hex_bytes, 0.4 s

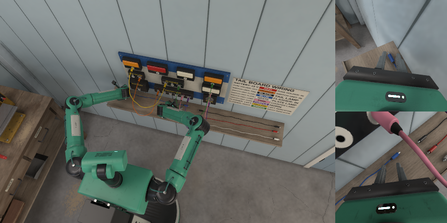R -51 1674 875, 53 70 48, 67 1 -74, 31. L -519 1675 1042, -43 70 56, 79 0 61, 28. Base. Camera 1713, -7 89 45, 100 8 0

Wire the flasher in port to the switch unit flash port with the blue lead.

800800800800800800B877648468C3800800800BEA800800800
